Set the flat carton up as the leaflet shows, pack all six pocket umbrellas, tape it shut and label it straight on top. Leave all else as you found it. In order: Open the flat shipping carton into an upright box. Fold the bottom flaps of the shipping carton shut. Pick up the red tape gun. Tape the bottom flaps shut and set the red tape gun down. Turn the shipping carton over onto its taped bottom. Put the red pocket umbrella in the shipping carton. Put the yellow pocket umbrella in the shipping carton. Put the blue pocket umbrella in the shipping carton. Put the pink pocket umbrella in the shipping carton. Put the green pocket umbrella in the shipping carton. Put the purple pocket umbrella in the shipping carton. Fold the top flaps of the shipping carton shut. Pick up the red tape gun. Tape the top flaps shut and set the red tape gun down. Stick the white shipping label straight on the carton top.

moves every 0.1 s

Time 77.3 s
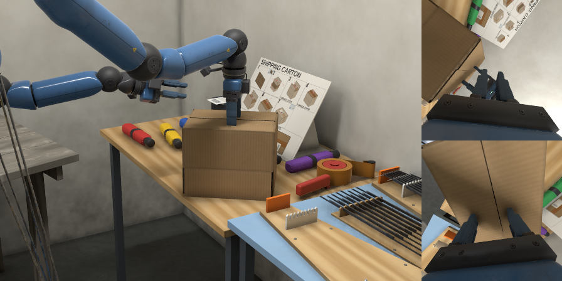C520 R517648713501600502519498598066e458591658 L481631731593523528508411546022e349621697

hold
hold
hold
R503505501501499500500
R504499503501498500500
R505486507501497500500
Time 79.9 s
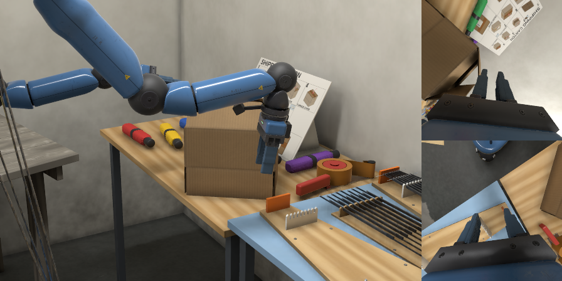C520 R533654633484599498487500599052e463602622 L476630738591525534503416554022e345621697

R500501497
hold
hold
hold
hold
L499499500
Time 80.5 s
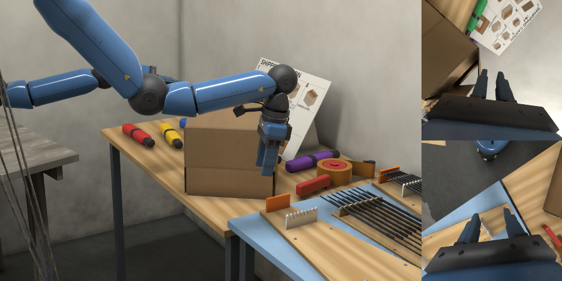C520 R533654632484599497487500599052e463602621 L476630738591525534503416554022e345621697

L498498500
hold
hold
L499500500
B501500500
B504500501
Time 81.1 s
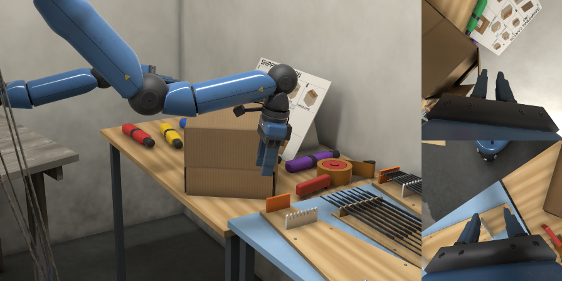C520 R533654633484599498487500599052e464602621 L475630738591525534503416554022e345622697

B507500502
B510501504
B513501505
B516501506
B519501507
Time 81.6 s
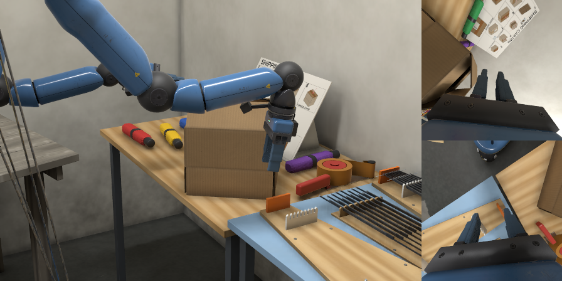C520 R538654639484599497485500599052e468602627 L478630744590525535502416554022e348622701

R500500500 B522502509
B524502510
B526502510
B528502511
B530502512
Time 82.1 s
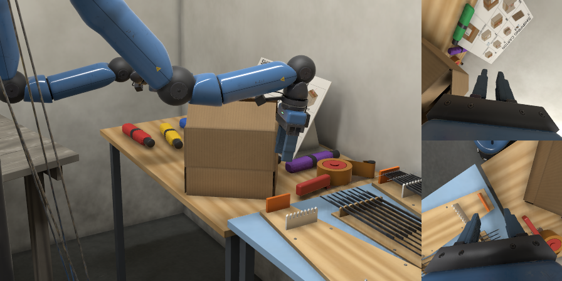C520 R549654658484599497481500598052e479602641 L484630760589525539500416554022e356622710

B532503513
B534503514
B535503514
B535502514
B536503514
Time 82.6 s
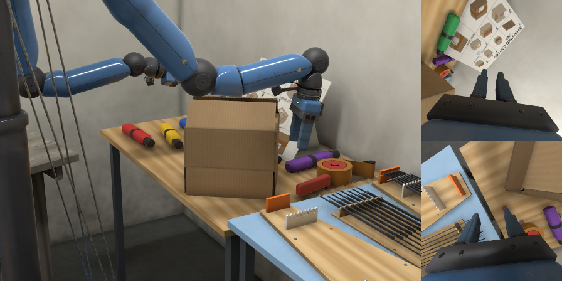C520 R561654682485599496476500597052e492602661 L492630781586525544497416554022e366622724

B537503514
B537503514
B536503515
B536503515
B536503514
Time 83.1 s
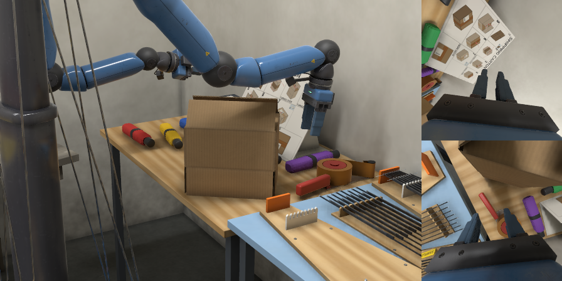C520 R573654709485599495470500595052e505602684 L498630803584525549494416554022e376622739

B535503513
B533503513
B531502513
B529502512
B528502511
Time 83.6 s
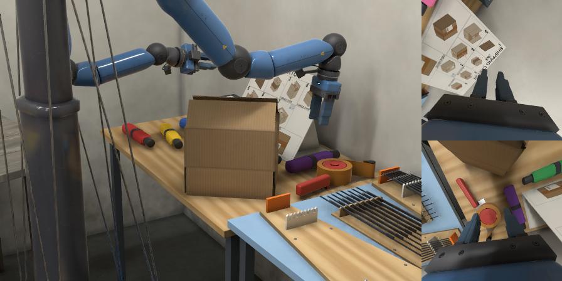C520 R581655730485599494466501594052e516602704 L502630820581525552492416553022e384622752

B526502510
B523502509
B520502508
B518501507
B515501506
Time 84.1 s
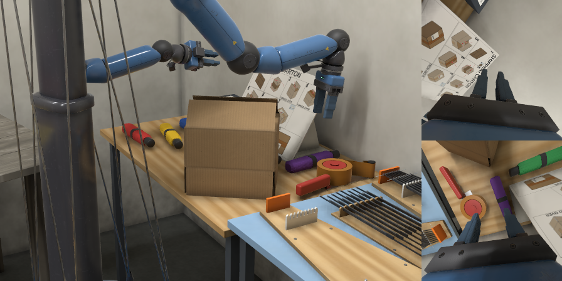C520 R587655746485599493463501593052e522602718 L505630834580525555490416553022e389622762

B512501505
B509501504
B506500502
hold
hold
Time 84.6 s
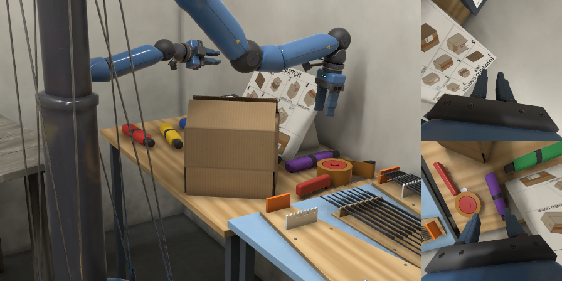C520 R589655752485599493462501592052e525602723 L506630839579525556489416553022e391622766

hold
hold
hold
hold
R499503494499499501500
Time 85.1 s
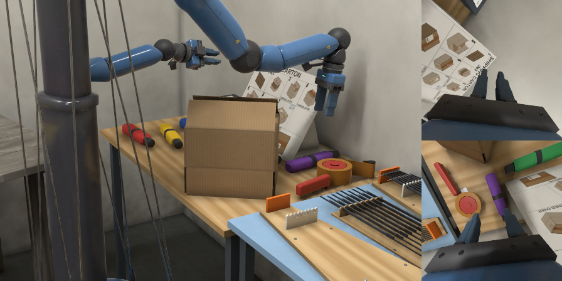C520 R589655752485599493461501592052e525602723 L506630839579525556489416553022e390622765

R497507485499497502500
R495513472499495503500
R494518461498493505500
R493521455497492506500
R491524452496491506500
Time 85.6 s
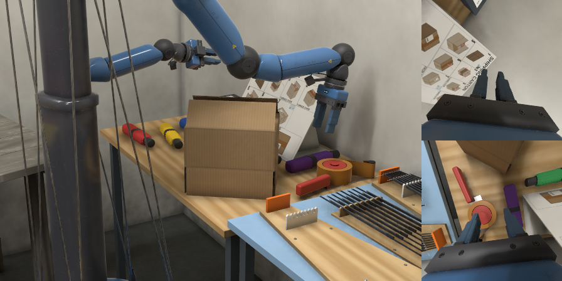C520 R586664732478597487451500587052e523605717 L506630838579525556489416553022e390622766

R491525452497491505500
R490526454497491505500
R490526458497492504500
R490526464498493502500
R493520475499495501500
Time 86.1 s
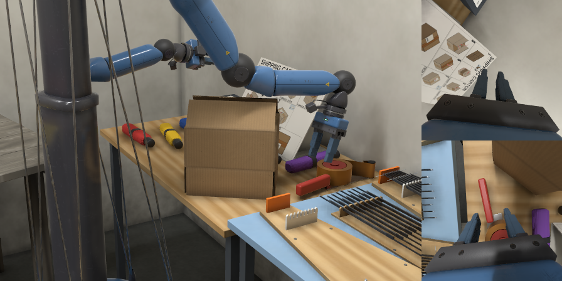C520 R580679709473594479438500578052e519609709 L506630838579525556489416553022e390622766

R495513485
R498505493499499500500
hold
R500500501
hold
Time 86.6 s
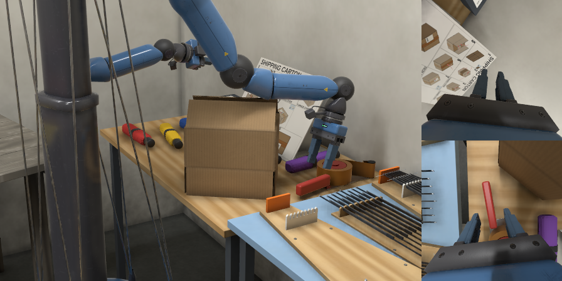C520 R580681707473594478437500577052e518610707 L506630839579525556489416553022e390622766

R500500500
R500504500
R501509500
R502517500
R502524499
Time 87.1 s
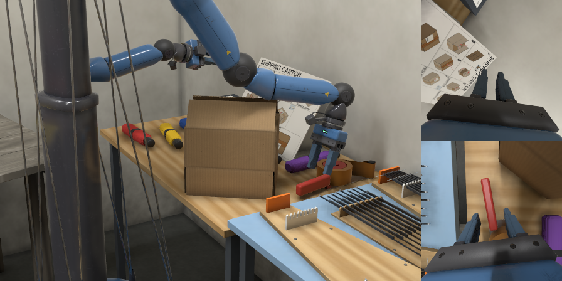C520 R580687707473594478437500577052e520608708 L506630838579525556489416553022e390622766

R502527499
R503525500
R501520500
R500515500500499499460
R500510500500499499460
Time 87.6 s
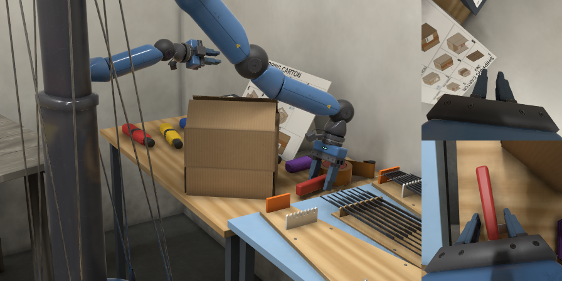C520 R581699706474594478436500577052e528603709 L506630838579525556489416553022e390622766

R500505500500500500460
hold
R500500500501500500462
hold
hold
hold
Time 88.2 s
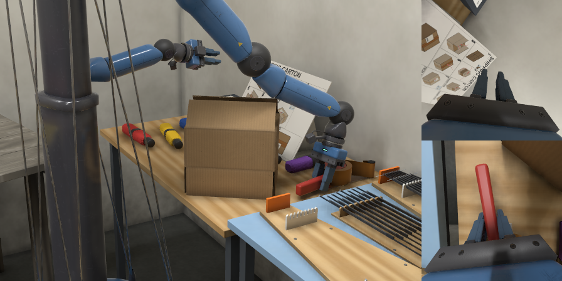C520 R581700706474594478436500577026e530601709 L506630839579525556489416553022e390622766

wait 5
R499500500
hold
hold
R500494499
R500486500 L500500500500500500540
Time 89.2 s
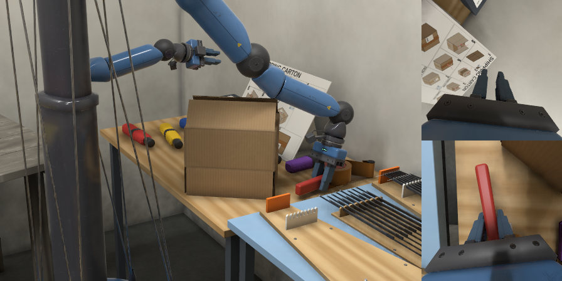C520 R580699706473594478436500577026e528602709 L506630839579525556489416553022e390622766

R501475503501502500500 L500499498499500500540
R500466508503505501500 L499498495496499501540
R499464516507511504500 L500498490492498503540
R498466524510517507500 L502498484488496504540
R500468532512522508500 L503496479484495505538
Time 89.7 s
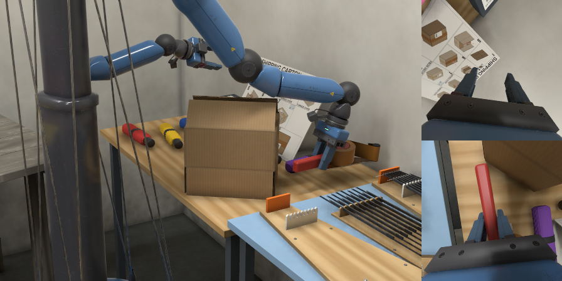C520 R580682713465593491450490586026e525605708 L506629834576534555490422562062e392621766

R501469538514525510500 L503496476482494506500
R502468540516525511500 L503495474481493506500
R503467542516526510500 L503495472480493507500
R503464544516526510500 L503495471480493507500
R504461546517525510500 L503494470480492507500
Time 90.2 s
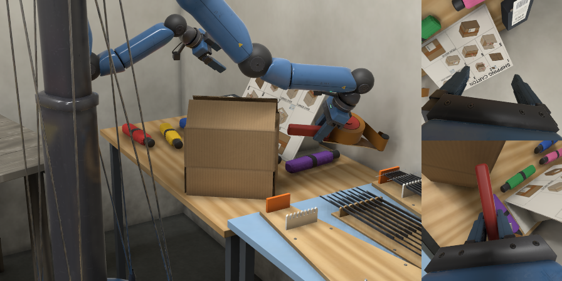C520 R581665735453581535499460591026e530601706 L509627819563562547488448585094e401620768

R504458547517524511500 L503493469479492508500
R502454546517524513500 L504493467478492509500
R500449543517521514500 L504493467479492509500
R497447539517517516500 L503492467479492508500
R494446534515513517500 L502492469480492508500
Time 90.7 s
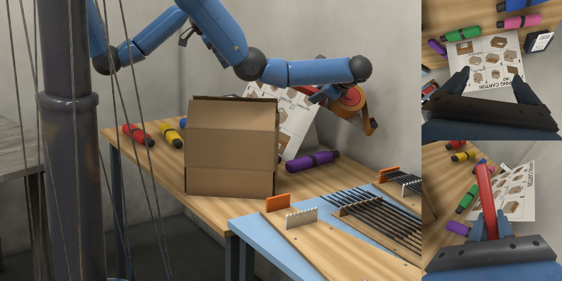C520 R581639759457552574546442567026e526604706 L511623801546585526478483596094e418615770

R492449527512509517500 L502493472483493508500
R494460518509506512500 L501494479487494506500
R496474511506503507500 L501495487492496504500
R497487505503502504500 L500497494496499502500
R499495501
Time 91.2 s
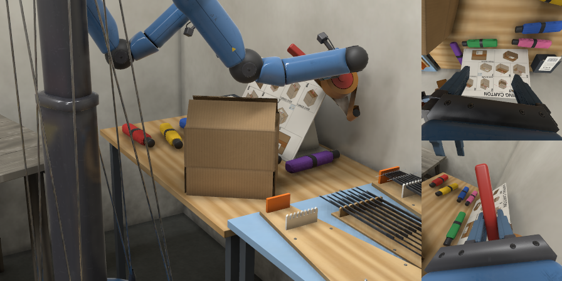C520 R578622769457531584564445553026e524606708 L512620791535593511470501595094e427611771

R500498500501500499500
hold
hold
hold
R499499499500500498500
L499500499
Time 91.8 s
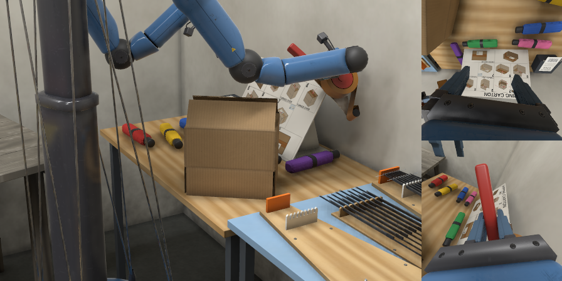C520 R578621769457531585564444553026e524606707 L512620791535593510470501595094e427611771

hold
R500499500
hold
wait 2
B497500496
B489501485
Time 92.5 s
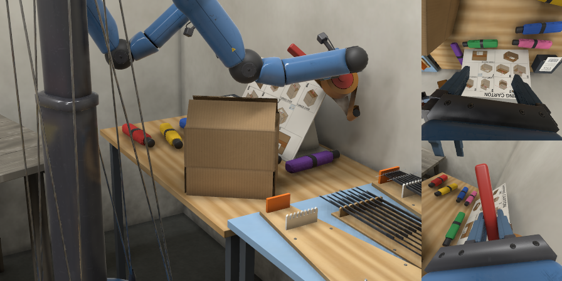C520 R578622768457531585564444553026e524606707 L512620791535593510470501596094e426611771

L498499498500500499500 B478503470
B468504455
B460506444
B454507436
B452507432
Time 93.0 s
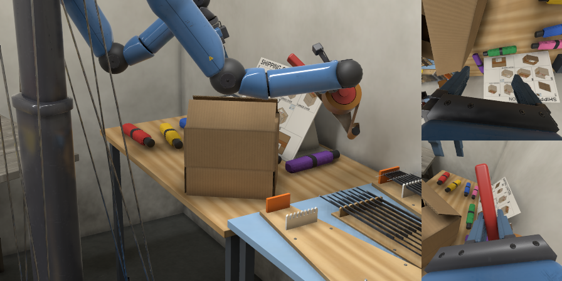C520 R572622725473531591573444540026e507606675 L511620759537593503488501599094e423611755

B453507433
B457508438
B462507445
B470505456
B480502470
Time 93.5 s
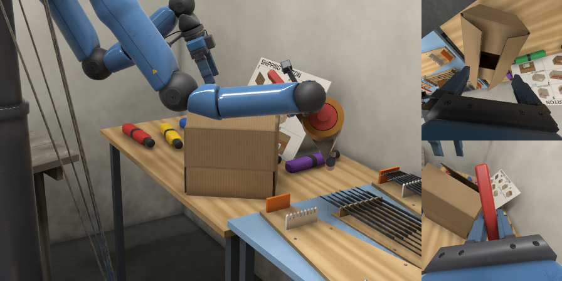C520 R554621676494531595579444524026e479606640 L501620723537593496510501600094e414612737

B491501485
hold
hold
hold
hold
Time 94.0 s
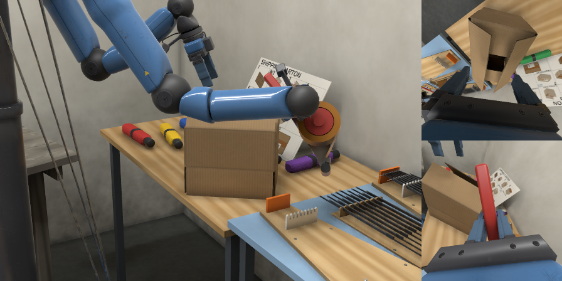C520 R551622669497531595580444521026e476606636 L500621718537593494513501599094e414612736

hold
hold
hold
hold
hold
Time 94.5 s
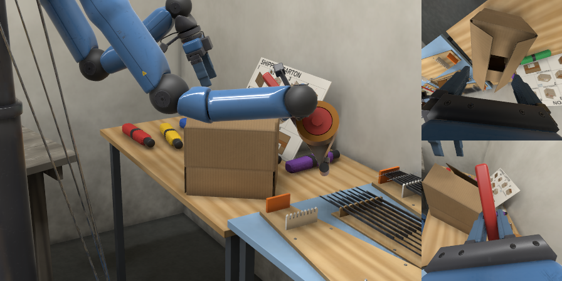C520 R550621668497531595580444521026e475606636 L499620717537593494514501599094e414612736

R502494505502501502500
R503486510506501504500
R506476517510502508500
R509467524515504512500 L499499500
R512462530518505515500
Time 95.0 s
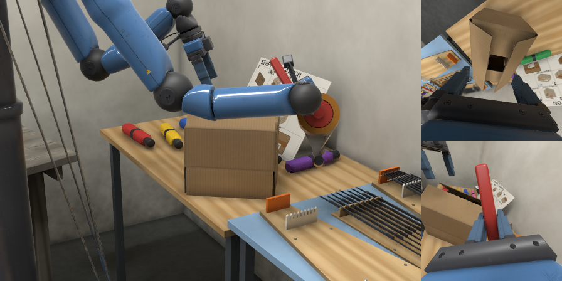C520 R553612676497515599588453509026e477605638 L499620717537593494514501599094e414611736

R514459532519505517500 L501499501
R515457532520504517500
R515458531520504517500 L500500501
R514461527519504516500
R512466523517504514500 L499499500
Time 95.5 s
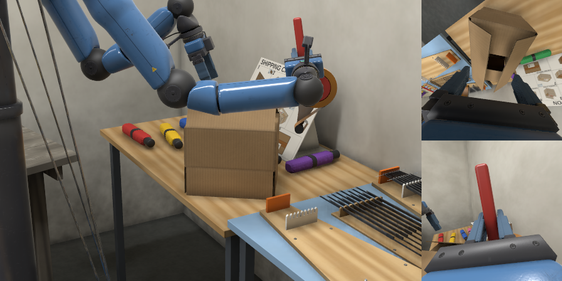C520 R561592692505481598598483492026e478605645 L500620718537593494514501599094e414611736

R508475517512503510500
R505484511508502506500 L500499500
R502492505504501503500
R500497501
R499499500500500500500
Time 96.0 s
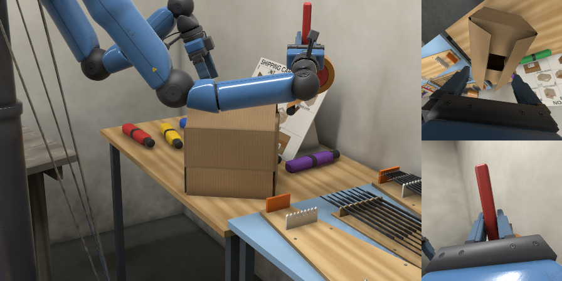C520 R565582699512466593599500487026e477606649 L500620718537593494514501599094e414611736

hold
hold
R499498500
R499498500
R498497500
hold
